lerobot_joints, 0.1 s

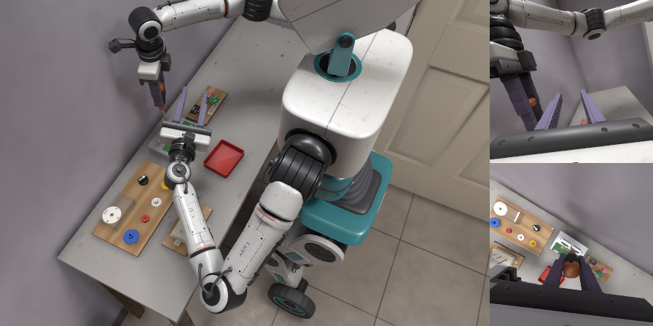R joints 97 -10 -85 49 91 -96 35, 528 83 995, 5 1 -100, 41 -91 1, 33. L joints 9 49 -26 122 -55 28 -84, 431 46 1018, 37 -93 5, -91 -37 -20, 46. Torso joints 347. Base. Camera -59 656 1887, 25 -47 -85, -88 -47 -1
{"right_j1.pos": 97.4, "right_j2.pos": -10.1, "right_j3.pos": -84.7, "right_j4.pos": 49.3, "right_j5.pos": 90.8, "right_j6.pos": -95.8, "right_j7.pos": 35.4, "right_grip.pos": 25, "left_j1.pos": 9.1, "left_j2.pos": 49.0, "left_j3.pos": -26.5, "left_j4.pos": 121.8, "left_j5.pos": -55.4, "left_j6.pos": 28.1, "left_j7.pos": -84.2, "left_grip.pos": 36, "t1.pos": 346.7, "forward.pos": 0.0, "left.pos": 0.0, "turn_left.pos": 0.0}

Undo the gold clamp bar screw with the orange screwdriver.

{"right_j1.pos": 98.1, "right_j2.pos": -9.7, "right_j3.pos": -86.2, "right_j4.pos": 50.0, "right_j5.pos": 92.3, "right_j6.pos": -95.0, "right_j7.pos": 65.3, "right_grip.pos": 0, "left_j1.pos": 9.0, "left_j2.pos": 48.9, "left_j3.pos": -26.5, "left_j4.pos": 121.7, "left_j5.pos": -55.4, "left_j6.pos": 28.2, "left_j7.pos": -84.4, "left_grip.pos": 36, "t1.pos": 347.2, "forward.pos": 0.0, "left.pos": 0.0, "turn_left.pos": 0.0}
